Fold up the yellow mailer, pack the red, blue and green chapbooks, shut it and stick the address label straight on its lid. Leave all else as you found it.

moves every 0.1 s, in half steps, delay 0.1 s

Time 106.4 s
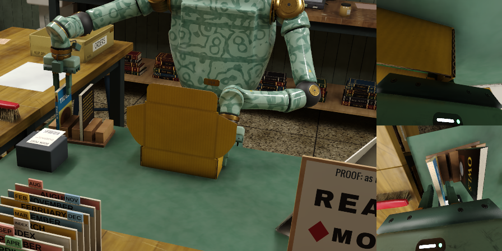C525 R404673678500600500598500480014e407631750 L538711632487587452597500474009e612665685

hold
hold
hold
R503476508
R505454519
R507442544
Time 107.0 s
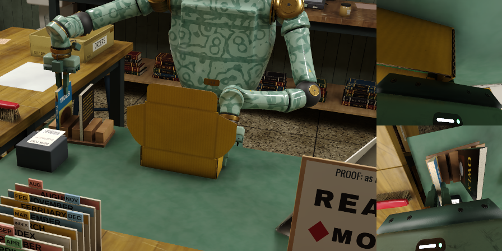C525 R404672679500600500598500481010e407630750 L538711632487587452597500474009e612665685

R512440568
R515452591
R520468605
R536476598
R555476583
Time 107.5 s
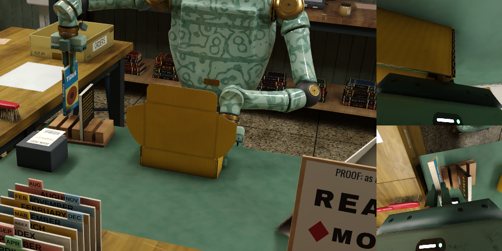C525 R407659698499600500598501480010e402609770 L538711632487587452597500474009e612665685

R580478552499500497500e519396537
R593478521500500496500e505470502
R593482497501502494500
R585484485500504491500 L500498500
R575486474497504486500
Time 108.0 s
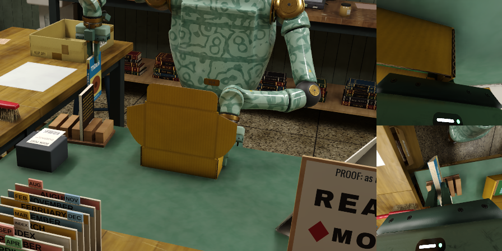C525 R427654709501600500598499480010e403591777 L538711632487587452597500474009e612665685

R567488457496504485500
R554490432495502487500
R534494412496502485500
R516496402496502483500e521554407
R505498399496502485500e525546413
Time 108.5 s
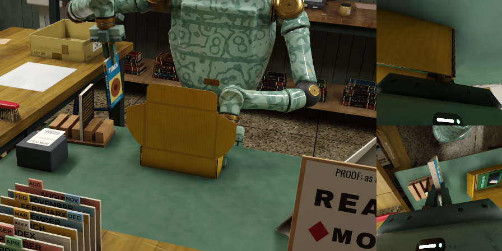C525 R443651692515599497596484477010e405625752 L538711632487587452597500474009e612665685

R499500397494504484500e526530420
R499500397494504484500e526520426
R503502399493502482500
R509504404492502479500
R526508420493502477500
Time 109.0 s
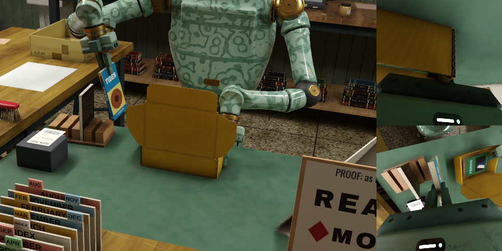C525 R444651667529595493592470476010e411630734 L538711632487587452597500474009e612665685

R547512442492502474500
R562518464490502472500e542552479
R568526475491502470500e545562491
R574530480492500473500e546562494
R580530481493500477500e549556493
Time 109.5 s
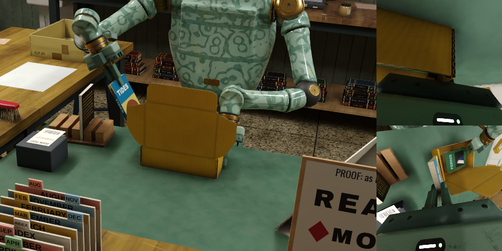C525 R457655652551585487582447478010e422641724 L538711632487587452597500474009e612665685

R589528480494500484500e554548486
R597524477498500490500e558538477
R601524474e561532470
R601526474499500497500e565530472
R598530475e568528475
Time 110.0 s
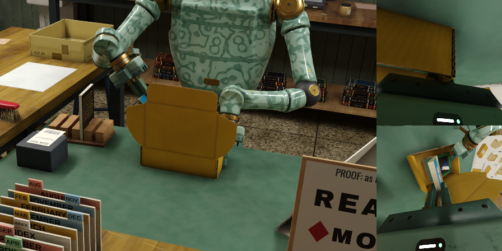C525 R481663646561577484575437480010e437653719 L538711632487587452597500474009e612665685

R594534475e569526478
R581536479e564522484
R561534485
R544530489
R530530491
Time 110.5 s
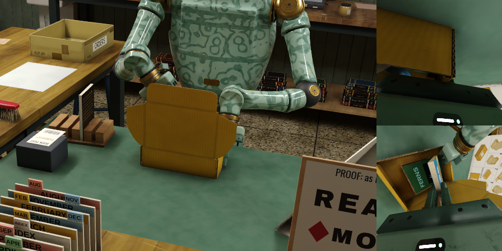C525 R504672639562577484574436480010e454659713 L538711632487587452597500474009e612665685

R520524494
hold
hold
hold
hold
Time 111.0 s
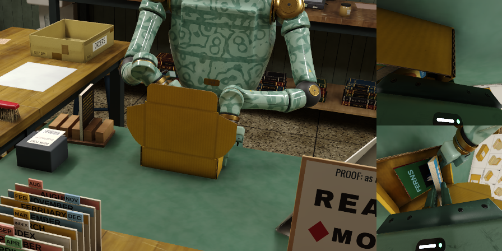C525 R509677638562576484574435480010e458661713 L538711632487587452597500474009e612665685

R503498499499500502509
R507494499499500502521
R512488499
R516484498500500500525
R516486498
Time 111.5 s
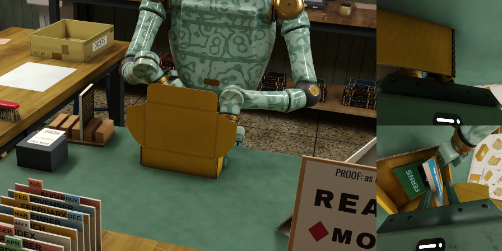C525 R510675637562577483574436480046e459660712 L538711632487587452597500474009e612665685

R512492499500500500525
R497510501501500503500
R485530504501500507511
R477548507503500512500
R474558508505500518500e504510511
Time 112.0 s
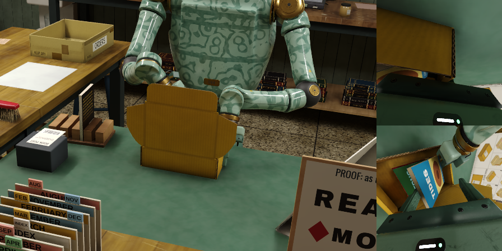C525 R510679637559579484577439480093e459660711 L538711632487587452597500474009e612665685

R476562509507500525500
R482560507507500529500
R485554504508500532500
R490550502508500532503
R494550504507500534500
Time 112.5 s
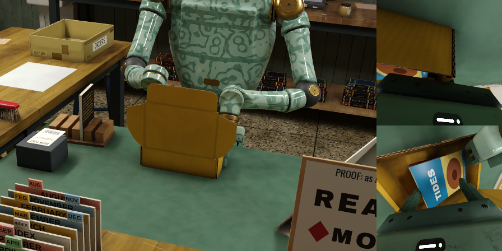C525 R504695639538592490589461476093e461661712 L538711632487587452597500474009e612665685

R494544504508500532506
R489520504508500532500
R487492505507500529493 L500498500500500500510
R490452507505500519500 L503494499500500500509
R488422508502500510475 L504490500
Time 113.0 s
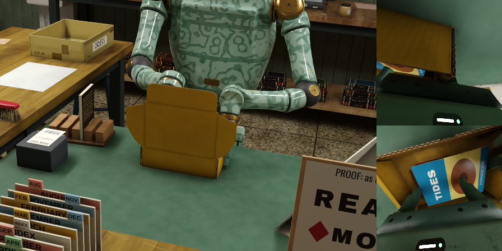C525 R502700640511599497596489475096e465657707 L538711632487587452597500474019e612665685

R462422512499492502500 L504466500510500498500
R435440520495484498481 L502442501522500494507
R416446522491474496500e430498526 L500422504534498491500e467472455
R414448521489466495492e424492530 L505412509545498491508
R425450517487460494500e427486527 L511408509548492501500
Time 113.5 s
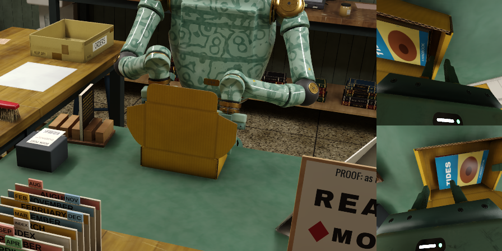C525 R488682644510599493599489489043e454654708 L539697632492595469597500475028e609662680

R435452513485458494495e434482526 L514410508544484515500
R447458512486458492500 L516418507541476522500
R455464509487458494497 L517428505539472526504
R461468505487458494500 L513436501539472526500
R464470502485458494500 L510440498540474524500
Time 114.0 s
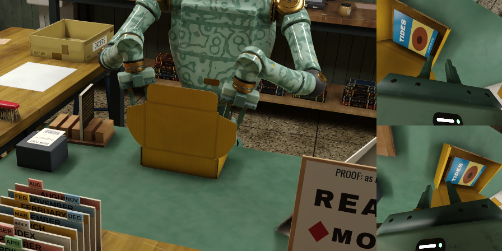C525 R472671647520597486594485529035e439651715 L543676634478597504597522497032e610650669

R470472500485460494500 L507444494540476524500
R471472496485460495500 L507446494540476524503e516476488
R474472491485458495500e480484500 L505450493542474525500e512482492
R476472485485458494500e483478495 L503454493542474523500e513484495
R474472480485458494500 L503458493541476522500e512488497
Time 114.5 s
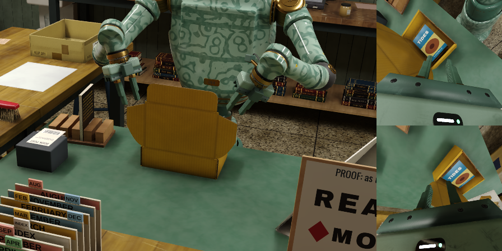C525 R464664645531593483575487565035e434649717 L544662632453583530587537531035e616642665

R475472476485458494500 L504460491538476523500e513494501
R478476471485460495500e499476478 L502464490538476523500e511500505
R479482469485460495500e499472478 L500468489540476524500e508506506
R482488470485460495500e512480473 L499472487540474524500
R489492469485464494500 L497476481540474524500
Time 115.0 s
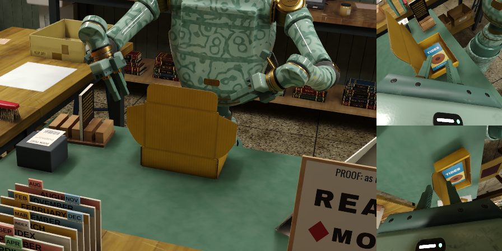C525 R458658638543589485544494589035e434643711 L545652629430557543568536563035e619640665

R497498472488472497500 L494478478540476524500
R501502478492480499500 L492478473540476524500
Re504492491 L490480467538474523500
R501500498 L488482467538474523500
L485484465538476523500
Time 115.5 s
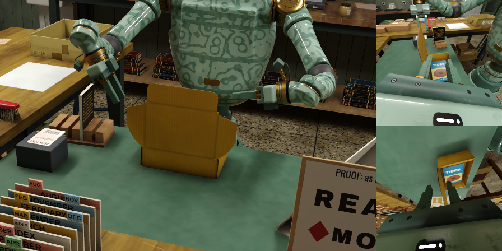C525 R457658632548587487526500597035e438640705 L543646621411524539543520588035e618643666

L481488463536478522500e469524506
R500500500500500500500 L476494470528482516500e463528510
L473498482521486511500e470522509
L481498494e484512506
Le495504502
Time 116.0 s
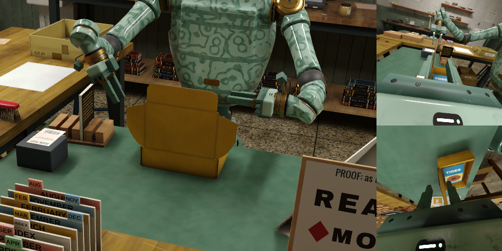C525 R457658632548587487526500597035e438640705 L537644614404500527527500596035e611649668

L500498500500498500500
hold
hold
hold
hold
R510512498 L482496496502500501500
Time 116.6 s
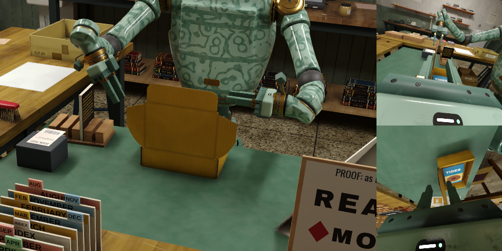C525 R457658632548587487526500597035e438640705 L537644613403500526526500597035e610650669

R519526491503500499496 L461494494502500501495
R526542490 L452494499
R530548491500502500497 L457498508
R526542496 L474498508
R518532499500500500486 L491498505500500500485
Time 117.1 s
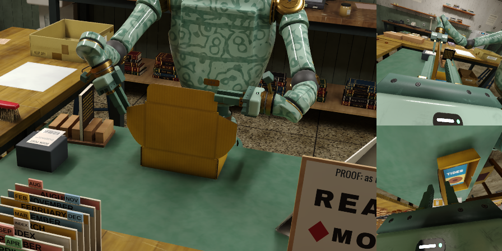C525 R463667630549587488527499596028e443644705 L527644614403500526526499597030e605649667

R511518500
R504506500500500500486 L502500501500500500485
hold
L501500503498500499500
R499498502 L503500508486500503500
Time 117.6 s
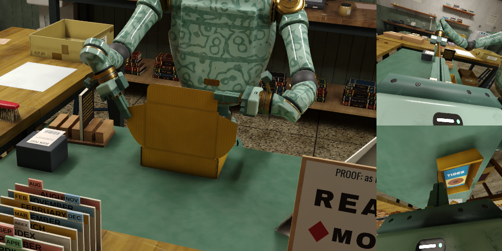C525 R465670630549587488527499596002e445646705 L527643614403500526526499597002e604650667

L504500515469500506500
L506502522456500511500
L507506525449500513500
L507508525446500514500
L507510523443502515500
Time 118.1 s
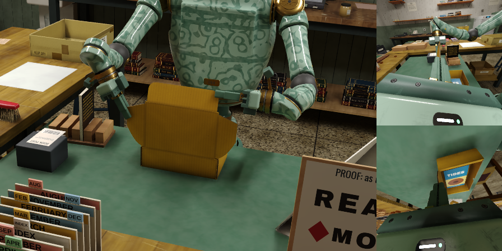C525 R465670630548587487527500596002e445646705 L528644618403500525523534591002e605654671

L506514522443502515500
L506516520443502515500e486524522
L506518520443500515500e483522523
L505520518443500515500e484520521
L504522515444502513500e484516517
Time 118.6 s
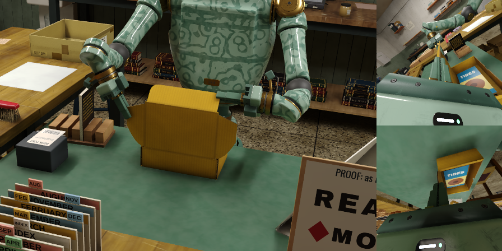C525 R465670630548587487527499596002e445646705 L529648624403500525516577562002e603660677

L503522512444502513500
L502524510446500514500
L503524508444500513500
L502524505444500513500
L502524501444500513500
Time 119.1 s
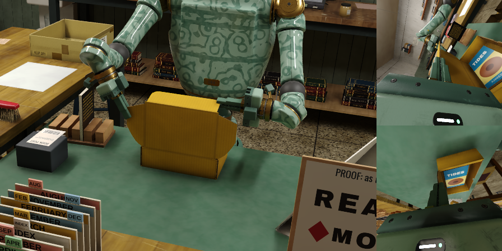C525 R465670630548587487527499596002e445646705 L530654626403500526504599516002e599664682

L500524500444500513500e473504506
L501524498443500515500e472504505
L500524496443500515500e475500502
L499522493444498513500
L498520490444498513500
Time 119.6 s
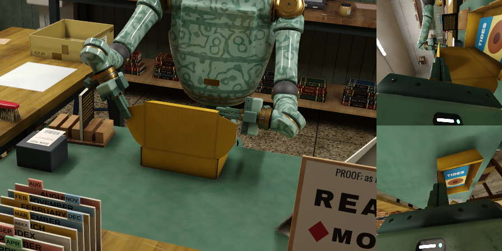C525 R465670630548587487527499596002e445646705 L530661626403500526490593466002e592665683

L497520488443500515500
L496518485443500515500
L496516485444498513500
L496514483444498513500
L495512482446498514500e478480481
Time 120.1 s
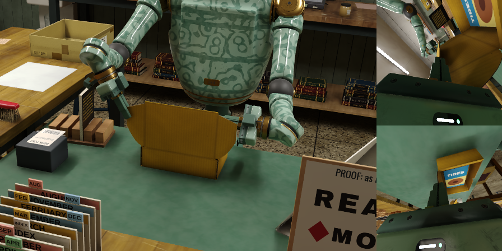C525 R465670630549586487527499596002e445646705 L529667622403500526480563425002e587662680

L496508483453500512500e479480482
L497504488466500509500e489486486
L500498500496498500500e499502502
L503490512525498493500
L506486520547500488500
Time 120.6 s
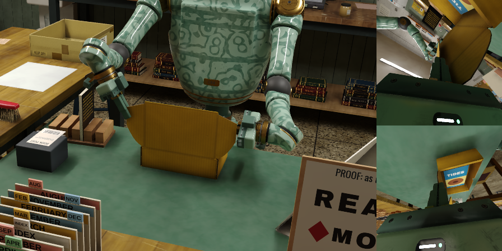C525 R465670630549586487527499596002e445646705 L528668619403500526477544413002e584659676

L507482523557500485500
L508478521561500485500
L506476520561500485500
L505474518561500485500e520512513
L505472513561500485500e520508509
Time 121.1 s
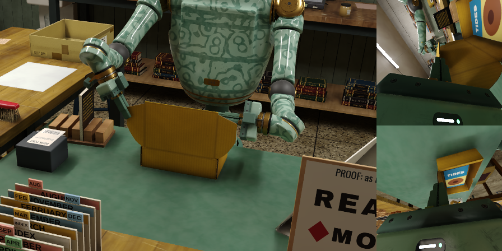C525 R465670630549586487527499596002e445646705 L530664624403501526487585449002e589664682

L505474509553500488500e520504504
L504478506543500491500
L503486503524500495500
L501494503507500499500
hold
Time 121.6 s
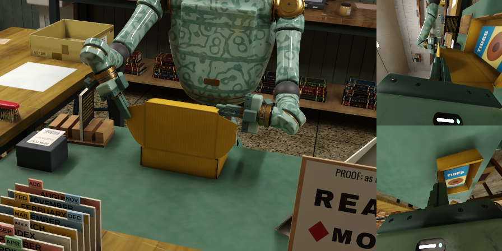C525 R465670630549587488527499596002e445646705 L530659626403500526496599485002e594665683

hold
hold
hold
R499498502
L501498503
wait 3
R499498502 L502498501500500500520
hold
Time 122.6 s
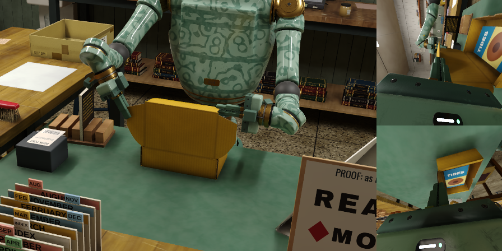C525 R465670630549587488527499596002e445646705 L530659626403500526496599485002e594665683

hold
hold
L514496497503500499503
L538492493508502497500
L553488488501506492500
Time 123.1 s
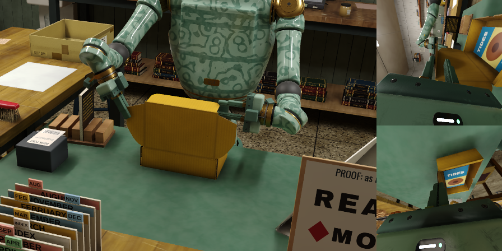C525 R465670630549587488527499596002e445646705 L532658626403500526496599486025e595665683

L552486490481514489500
L540484493464520487503
L528486495458522486500
L523490497458522486500
L521490496457522488500e505468469
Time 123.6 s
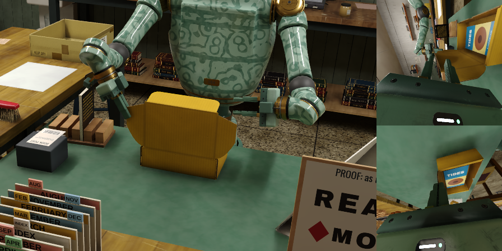C525 R465670630549587488527499596002e445646705 L543655623409518538503593463028e604657674

L519492495457520488500e503470473
L518494495458520486500e513468475
L518494495456522485503e524462475
L518498493458522486500e523464477
L519500486458522486500e517466481
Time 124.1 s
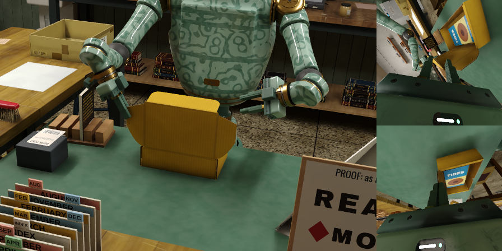C525 R465670630548587488527499596002e445646705 L549653622421545542502571429031e608648667

L517502481458522486500e512466481
L512502477458520486500e505468483
L511504474458520486500e500472485
L507506475458522486503e495480487
L503508473458522486500e489486491
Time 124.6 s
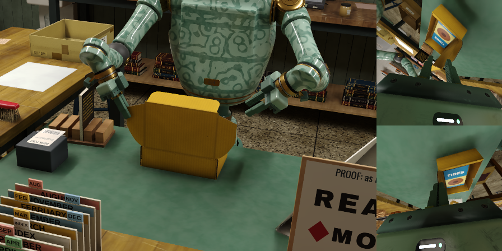C525 R465670630548587488527499596002e445646705 L552655616436569534492539408031e610639662

L499508473460520487500e488492493
L493508475460520487500e486498498
L492510479464518488500
L493510482471514492500
L496508489483508495500
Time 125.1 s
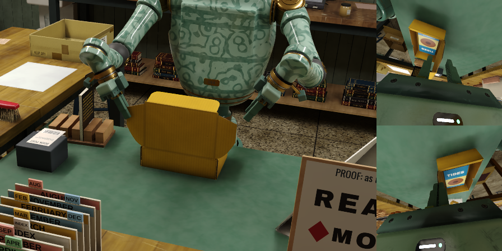C525 R465670630549587488527499596002e445646705 L551657609450585518477506403034e606637660

L499504497493502497500
hold
hold
hold
L491514500
L482530501500500500497
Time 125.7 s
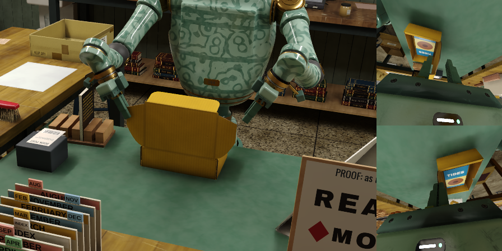C525 R465670630549587488527499596002e445646705 L551658608452587514475502403034e605639661

R499498502 L476544505
L473550506
L474544508500498500497
L481532509
L491516505
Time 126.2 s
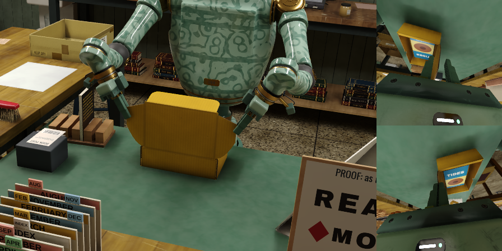C525 R465670630549587488527499596002e445646705 L545670609452587514475502403028e599644663

hold
hold
L499498502500500500487
hold
L499498502500500500485
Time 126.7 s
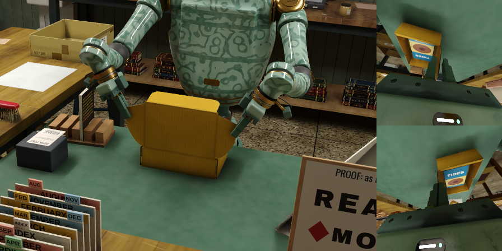C525 R465670630549587488527499596002e445646705 L543672609452587514475502403015e599646664

hold
hold
hold
R503498508497512501500 L501498507497488501500
R505498513497524501500 L503498512495476502500e517534527
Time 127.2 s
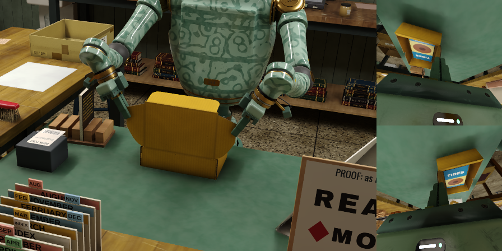C525 R465670630548587487528499596002e445646705 L543672609452587514476502403002e598646664

R508498521495534502500 L504498521495466502500e522546536
R509498524495542502500e500546546 L503500523494458504500e527548542
R512500523496546500500 L502502525494454504500e526546546
R513500521494546499500 L502500525494454504500e519542546
R515502522494544499500 L500502526494456504500e513540545
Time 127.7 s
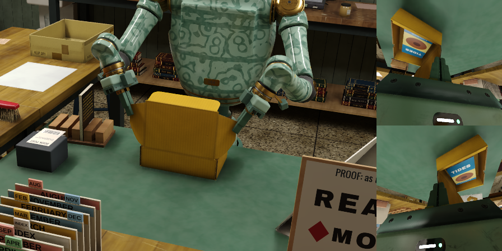C525 R467670635539585466560505580002e445657716 L544672615449586491512496401002e605657674

R515504522494544499500 L498502525494456504500e507538544
R516504518494546499500 L496504524493454506500e500536546
R518504519492546499500 L496504524493454506500e494536548
R518504519490546498500 L494506524490456507500e488536552
R519506517490544498500 L494506524490456509500e482534556
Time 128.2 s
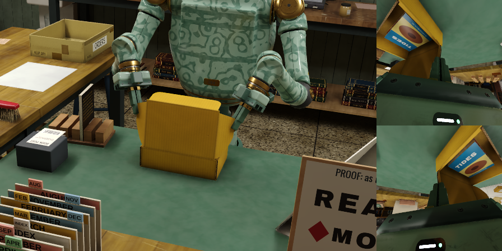C525 R471671640522581446588508547002e450667728 L543673621454582465552493415002e606667686

R519508517488544497500 L492508523489456510500
R519508517486544496500 L492508523489458510500
R520508515486544496500 L491508520488458512500
R519508511487544494500 L489508519490456513500
R518508510485544494500 L490510518489456515500
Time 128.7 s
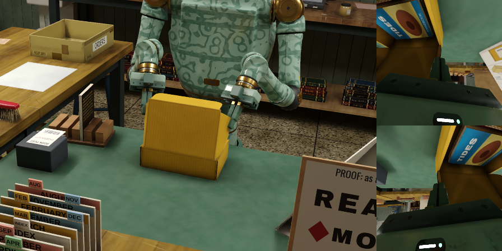C525 R477673644499573431599508507002e462675738 L540675627465573441582493443002e600675701

R518510510482542492500 L490512518486458516500
R517514512476542494500 L492516518481460518500
R516518514472538494500 L494520519476464520500
R510526517465526500500 L500526520468474519500
R504530521460512507500 L506532520461488515500e570502546
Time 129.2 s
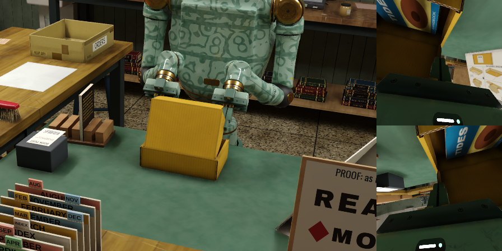C525 R483677647478557421596498471002e473679749 L536679633478557421597503475002e596680717

R499534522458506510500e451498566 L510534517458494512500e575496537
R499534517460504511500 L510534513458496510500
R499530513467502510500 L509530508466498509500
R498526510475502507500 L506526507475498507500
R498516505486502503500 L505514502488496503500
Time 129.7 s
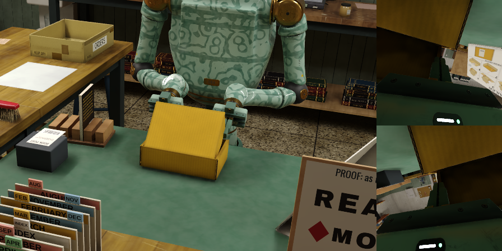C525 R484685651473524407595496471002e464679765 L537687637475524406597505476002e611679727

L504506500
R495502502 L503502497500498500500
hold
hold
L500500500500500500500
hold
